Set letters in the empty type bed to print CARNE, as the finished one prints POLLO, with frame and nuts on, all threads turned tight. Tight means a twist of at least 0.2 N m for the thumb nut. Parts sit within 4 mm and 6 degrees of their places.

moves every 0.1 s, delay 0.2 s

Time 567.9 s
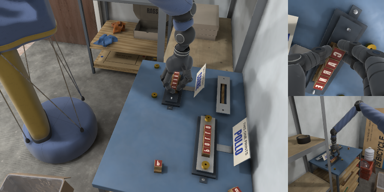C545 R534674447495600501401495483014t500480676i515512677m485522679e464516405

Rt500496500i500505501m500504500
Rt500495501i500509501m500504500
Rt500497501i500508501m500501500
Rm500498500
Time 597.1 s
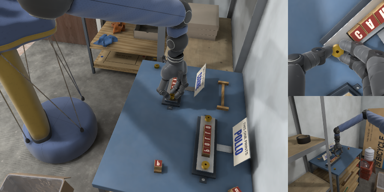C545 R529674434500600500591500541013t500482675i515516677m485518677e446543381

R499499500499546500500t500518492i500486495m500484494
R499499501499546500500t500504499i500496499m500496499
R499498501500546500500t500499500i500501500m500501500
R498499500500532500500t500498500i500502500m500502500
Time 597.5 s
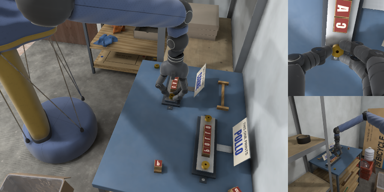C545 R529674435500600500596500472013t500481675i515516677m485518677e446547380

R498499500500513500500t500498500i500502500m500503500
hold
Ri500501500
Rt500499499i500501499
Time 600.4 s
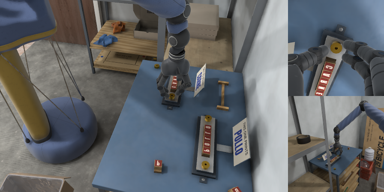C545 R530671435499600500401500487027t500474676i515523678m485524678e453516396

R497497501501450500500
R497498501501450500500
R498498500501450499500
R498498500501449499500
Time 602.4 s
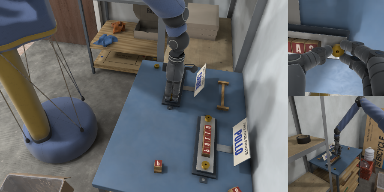C545 R531674436500600500471500404013t500482675i515517677m485518677e460506407

R498498500500550500500e494521483
R498498500500550501500
R498498500499550501500
R498498500499551500500
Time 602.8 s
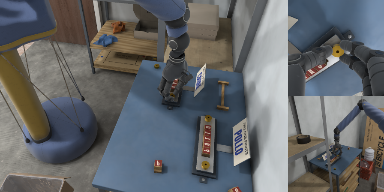C545 R531674435500600501413501451013t500482675i515517676m485518677e456514399

R497498500499550500500
R497498500500549500500
R497498500500548500500
R497498500499547500500
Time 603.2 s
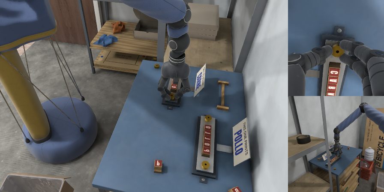C545 R531674434500600500403500526013t500482675i515516676m485518677e452523392

R497498500499548501500e498519492
R497498500500548501500
R497498500500548500500
R497498500499548500500
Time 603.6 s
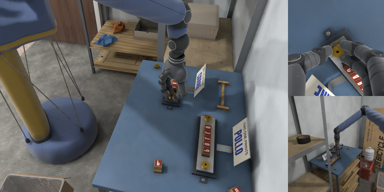C545 R530674434500600500446500584013t500482675i515516676m485518677e449531387

R497498501499548500500
R498498501499548500500
R498498501500548501500
R498498501500548501500
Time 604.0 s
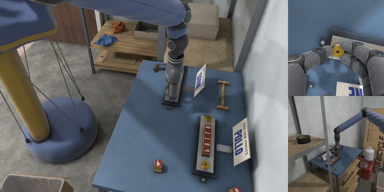C545 R530674434501600500517500598013t500482675i515516676m485518677e447537383

R498498501499548500500t500526487i500482492
R499498501499547500500
R499498501500546500500
R499498501500546500500
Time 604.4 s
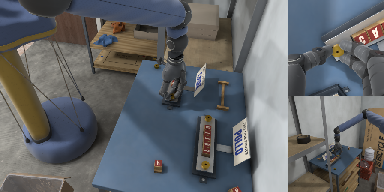C545 R529674434500600500579500561013t500482675i515516676m485518677e446542381

R499498501499546500500
R499498501499546501500t500515493i500490496m500488495
R499498501500546500500t500501500i500499500m500499500
R499498501500544500500t500499500i500501500m500501500
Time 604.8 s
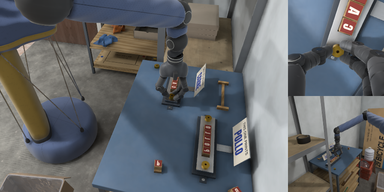C545 R529674435500600500600500495013t500482675i515516676m485518677e445546380

R499499500500529500500t500498500i500502500m500502500
Rt500498500i500502500m500503500
Ri500502500m500502500
R498498500i500502500
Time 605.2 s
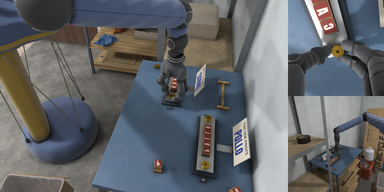C545 R529674435500600500580500439017t500479676i515518677m485520678e445549379

R498497500500498500500
R499493500500482500500e501496501
R499488499500463500500e501491502
R499489500500455500500t500500499e502490503
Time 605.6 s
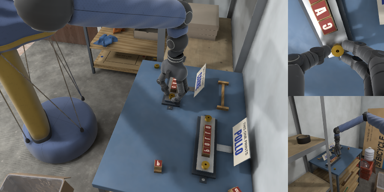C545 R529674435500600500579500439021t500478676i515521677m485522678e445549379

R499494500500453500500t500499500i500501500e502491503
R499497499500453500500t500497500m500501500e501493502
R499498500501454500500t500497501i500502501
R499498500501454500500i500502501
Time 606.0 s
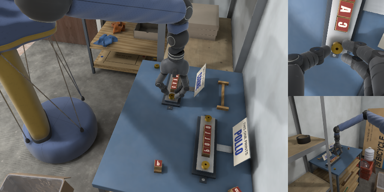C545 R529671434500600499600500498021t500478675i515521677m485522678e445544380

R499498500500453500500
R499498500500452499500m500501500
R499499500501452500500t500499500
R498498500501452500500e504490505
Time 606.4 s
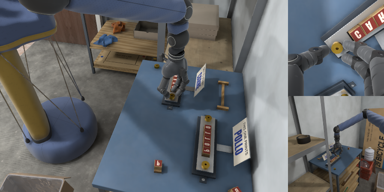C545 R530670434500600500577501564025t500475676i515523678m485523678e446540382

R499498500500452499500
R500497500500451499500
R500498501501452500500e505488507
R499498500501452500500
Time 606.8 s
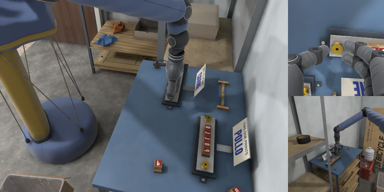C545 R530671434500600500513500599026t500474676i515523678m485524678e447534384

R499498501500452500500
R499498501500452499500
R499498501501452499500e507485511
R499498501501452500500
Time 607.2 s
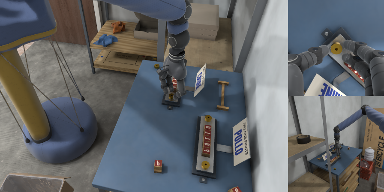C545 R530670434500600500442500582027t500474676i515523678m485524678e449528388

R500497502500452500500
R500498502501452499500
R499498501501451499500
R498498500500451499500
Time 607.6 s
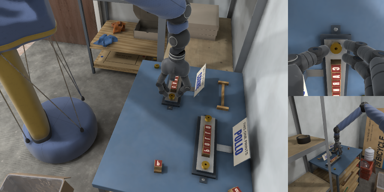C545 R530670435499600500402499521027t500474676i515523678m485524678e452519393

R498498501500450500500e511483518
R498498501501449500500
R498497501501450500500
R498497500501450499500
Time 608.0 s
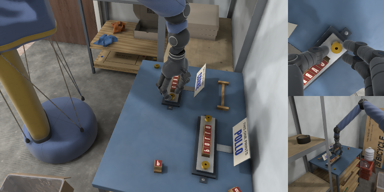C545 R530671435500600500415500447027t500474676i515523678m485524678e456511400

R498498500501450499500
R498498501500450500500e513485522
R498498500500450500500
R498498500501450500500
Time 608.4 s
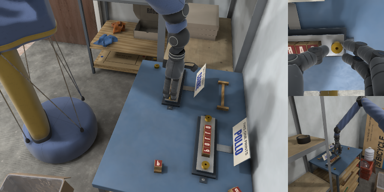C545 R530670436500600500477500403027t500474676i515523678m485524678e459503408

R498499500501455500500
R498505500500474499500
R498510500500492499500t500504500i500495500m500496500
R498507500
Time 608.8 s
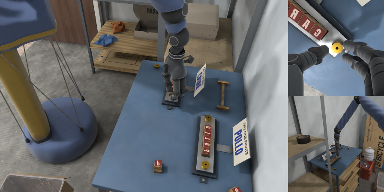C545 R530670436499600500549500413027t500474676i515523678m485524678e464496419

R499501500500503500500t500504500
R498498501500511500500t500504500i500496500m500496500
R499498502500522500500t500505498i500496498m500497499e499510490
R499499501500536500500t500512495i500490496m500492497
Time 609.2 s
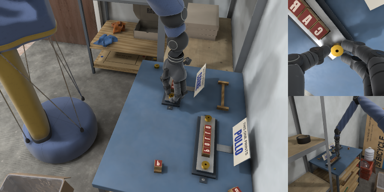C545 R530674436500600500554500416020t500478676i515520678m485521678e465498419

R499499501500546500500t500515493i500487494m500488495
R499499501500550500500t500517493i500485495m500486495
R499498500499550500500t500520491i500483493m500484494
R499498500499550500500t500523489i500481492m500482492
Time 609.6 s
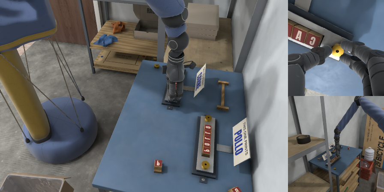C545 R530674436500600500506500400015t500481675i515518677m485519677e462502412

R499498501500549500500t500526487i500480491m500480492
R499498501500550501500t500527486i500479491m500479491e495522483
R499498500499551501500
R498498500499551500500
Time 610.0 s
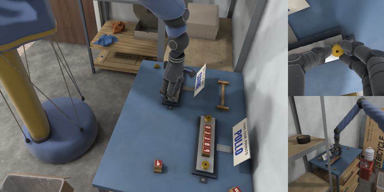C545 R531674436500600500435501424013t500481675i515517677m485518677e458511402

R498498500499550500500
R498498500500550500500
R498498500500549500500
R497498499499549500500
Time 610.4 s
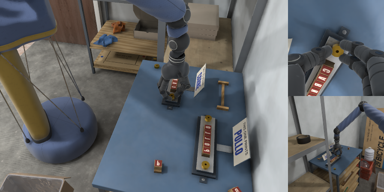C545 R531674435500600500400500492013t500481675i515517677m485517677e454519395

R497498499499548501500
R497498500500548501500e496519490
R497498500500549500500
R497497500499548500500
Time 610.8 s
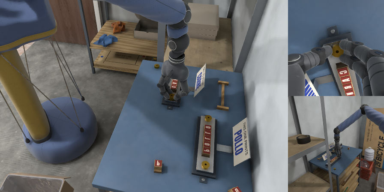C545 R531674434500600500421500562013t500481675i515516677m485518677e451528388

R497498500499548500500
R497498500499548500500
R497497500500548500500
R497498501500548500500
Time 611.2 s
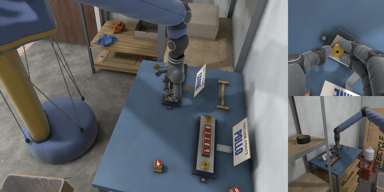C545 R530674434500600500484500599013t500481675i515516677m485518677e448535384

R497498501499548501500
R498497501499548501500
R498498501500547500500
R498498501500546500500
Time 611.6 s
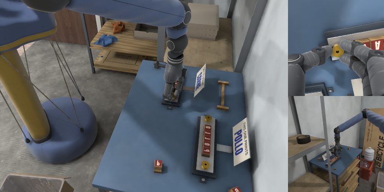C545 R529674434500600500555500583013t500482675i515516677m485518677e446540382

R498497501499546500500
R498498501499547500500
R498498501500547500500t500525488i500480491m500479491
R499497501500546500500t500512495i500490496m500490496
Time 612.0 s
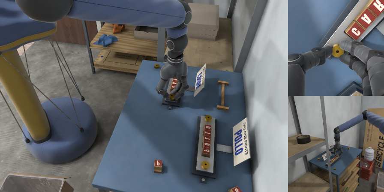C545 R529674434500600500596500527013t500482675i515516677m485518677e445545380

R499497501500546501500t500499500i500500501m500500501
R499498501500542501500t500498500i500502500m500502500
R498498501499524500500t500498500i500502500m500503500
R498498500499507500500
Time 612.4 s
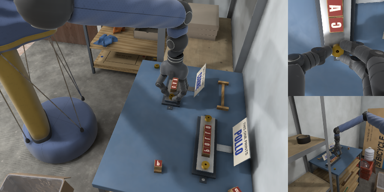C545 R529674435500600500590500457015t500481675i515517677m485519677e445548379

R498498500500501500500t500499500
hold
Rt500501500i500500499
R499498500500497500500
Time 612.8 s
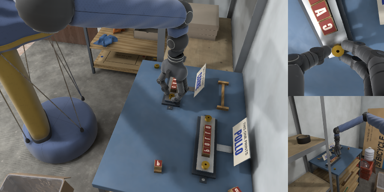C545 R529674435500600500578500438019t500479675i515520678m485522677e445550379

R499493499500481500500e502495502
R499487498500463499500
R499488499500454499500
R499493500501452500500t500498500i500502500m500501500
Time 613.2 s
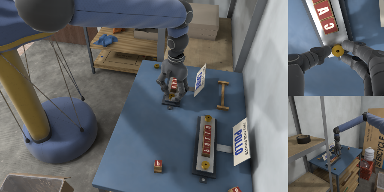C545 R529673435499600500585500448019t500479675i515521677m485522677e445548379

R499498500501452500500t500496501i500503501m500502501
R499499500500452500500
R499498500500452500500t500497501i500502501
R499498500500452500500m500501500e503490504
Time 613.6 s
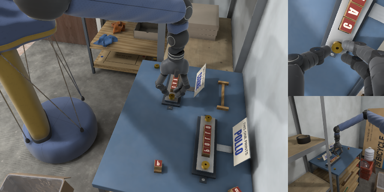C545 R529670434500600500599500517021t500478675i515521677m485522677e445543380

R499498500501452499500
R499498500501453500500i500501500
R499498499500453500500
R500498500500452499500
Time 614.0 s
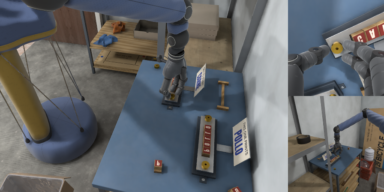C545 R529670434500600500561500579025t500475676i515523678m485524678e446538382

R499498501501452499500
R499498501501453500500e506487508
R499498500500453500500
R500498500500453499500
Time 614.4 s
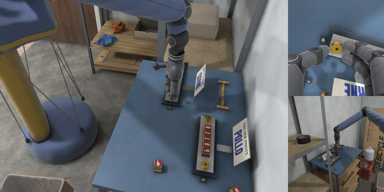C545 R530670434500600500492500600026t500475676i515524678m485524678e447533384

R500498501501453499500
R499498501501452500500
R499498501500451500500e509485512
R499497502500451499500
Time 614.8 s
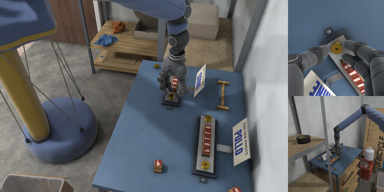C545 R530670434500600500428500569026t500475676i515524678m485524678e449526388

R499497502501451499500
R499498501501450500500
R499498501500450500500e510482517
R498498501500450499500
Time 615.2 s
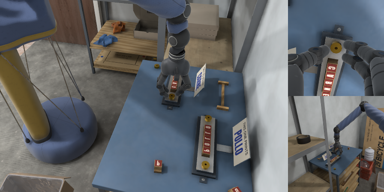C545 R530670435500600500400500500026t500475676i515524678m485524678e452517394

R498497501501450499500
R498498501501450500500
R498498500501451500500
R498498500501450500500e512485521
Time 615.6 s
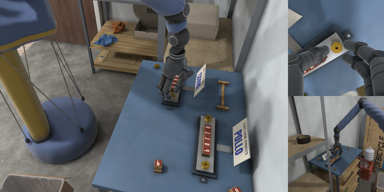C545 R530670435500600500428500430026t500475676i515524678m485524678e456508402

R498497501501450499500
R498498501500450499500
R497498500500450500500
R498501500501460500500
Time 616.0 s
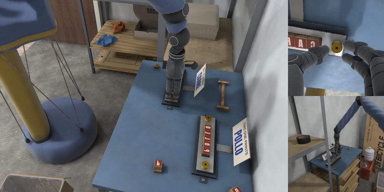C545 R530670436500600500496500400026t500475676i515524678m485524678e460500412

R499509499501480500500
R498512499
R499506500
hold
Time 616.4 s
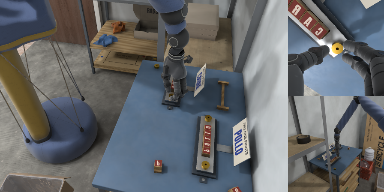C545 R530672436499600500551500414026t500475676i515524678m485524678e465497419

R498498501i500501501
R498499501
hold
hold
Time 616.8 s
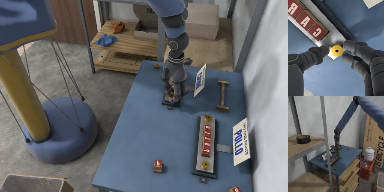C545 R530674436499600500550501414026t500475676i515524678m485524678e465498418

R498498501t500504500i500495500m500495500
R498497501
Ri500495500
R499498501500504499500i500499500m500499500
R499498501499521499500t500508497i500493497m500494498
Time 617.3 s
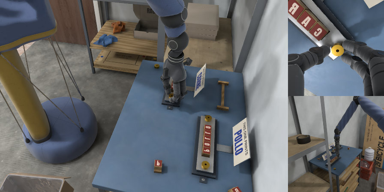C545 R530674436499600500550501414021t500478676i515521678m485521678e465498418

R500498501499539500500t500514495i500489496m500490496
R500499501500548501500t500516493i500487495m500487495
R500499501500550500500t500518492i500485494m500485494
R499498500499549500500t500522490i500482493m500482493e494521480
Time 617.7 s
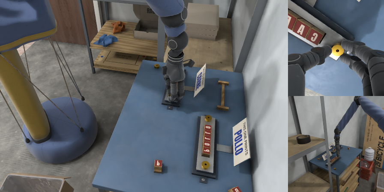C545 R530674436500600500521500402016t500480676i515519678m485519678e463501414

R499498500499549500500t500525488i500480492m500480492
R499499500499549500500t500527486i500478491m500478491
R499499500500549500500i500479491
R498498500500549500500e495522483
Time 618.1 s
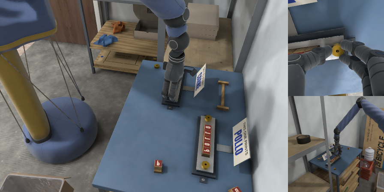C545 R531674436500600500447500415013t500482675i515518677m485518677e459509404

R498498500499549500500
R498499500499549501500
R498500500500550501500
R497500500500549500500
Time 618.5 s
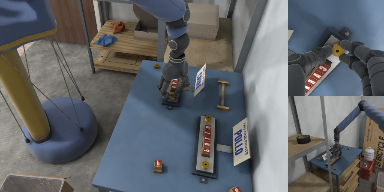C545 R531674435500600500403501474013t500482675i515518677m485517677e455517396

R497500500499550500500
R497500500499550501500
R497500500500549501500e497520491
R497500500500548500500
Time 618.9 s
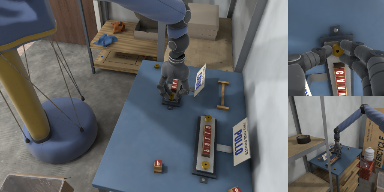C545 R531674434501600500412500548013t500482675i515517677m485517677e451526389

R497500500499548500500
R497500500499544501500
R497500501500528501500
R498500501
